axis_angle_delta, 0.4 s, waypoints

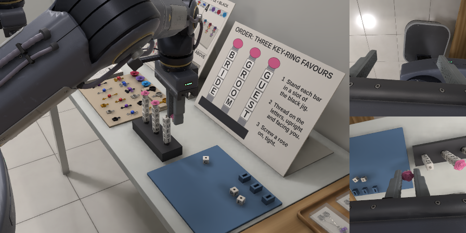R 535 -8 137, 0 0 -100, -2 100 0, 21. L 262 217 230, 0 0 -100, 0 -100 0, 110. Base. Camera 230 -654 615, 35 75 -56, 91 -42 0

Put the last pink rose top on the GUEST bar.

right position: -0.1 3.9 0.9; rotation: 0.00 0.00 1.00 40.7; gripper: 0.0
left position: 0.0 0.0 0.0
